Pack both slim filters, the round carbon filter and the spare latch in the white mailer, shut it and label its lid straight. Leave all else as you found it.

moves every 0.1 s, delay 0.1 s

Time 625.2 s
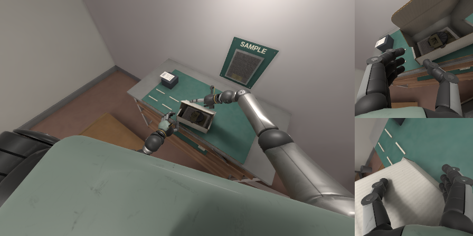C560 R539674385444571542583550527118t500432645i523567647m500567647r477567647e585604283 L494661342540542581561554442040t500529645i523472647m500472647r477472646e391619269 E516560

L512486500508508515500e510505506
L513486500509508515500e511506506
L513485500510508515500
Rt500499501 L513485500510508515500
L513485501509508514500
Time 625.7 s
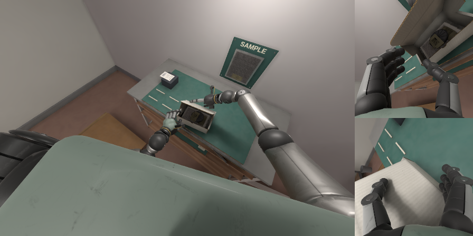C560 R539674385444571542583550527118t500432645i523567647m500567647r477567647e585604283 L500654342540541582536575445040t500529645i523472647m500472647r477472646e396621272 E516560

L513485501509508514500
L514485501510508514500
L514486501510508514500
Rt500500499 L513487501510508514500
L512486501510507513500e511502511
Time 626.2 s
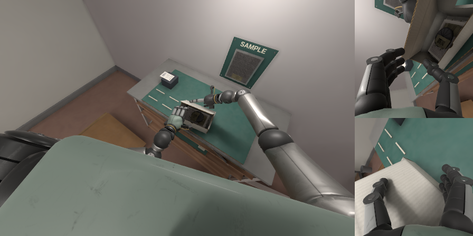C560 R539674385444571542583550527118t500431646i523567647m500567647r477567647e585604283 L507645343542537583503591458040t500529645i523472647m500472647r477472646e402624275 E516560

L509489500507505510500e508501510
Rt500500499 L507492500505504507500e506501506
hold
hold
hold
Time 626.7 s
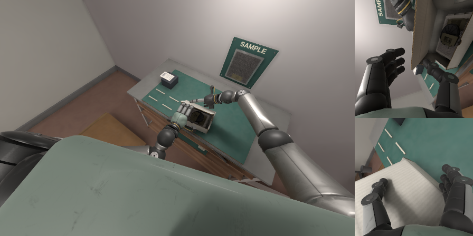C560 R538674385444571542583550527118t500431645i523567647m500567647r477567647e585604283 L512641344544534583484594470040t500529645i523472647m500472647r477472646e406625278 E516560

hold
L507501504499500501500t500499500i500502500m500502500r500501500
L514502509t500495500i500505500m500505500r500505500
L517503511499500501500i500505500
L516504511498500501500t500495500i500505500m500505500r500505500
Rt500500501 L511503509t500495500i500505500m500505500r500505500
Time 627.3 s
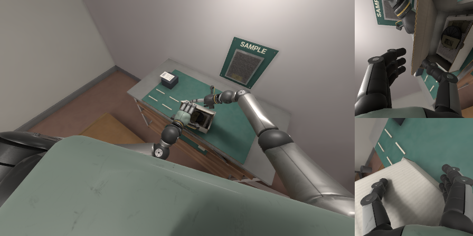C560 R539674385444571542583550527118t500431644i523567647m500567647r477567647e585604283 L517642348543536583483593468034t500526645i523476647m500476647r477476646e411627280 E516560

L506503507t500495500i500505500m500505500r500504500
L502504503502500499500t500495500i500505500m500505500r500504500
L500504500504500498500t500496500i500505500m500505500r500504500
L498507496506500497500t500496500i500505500m500505500r500504500
L497507493507500496500t500496500i500505500m500505500r500504500
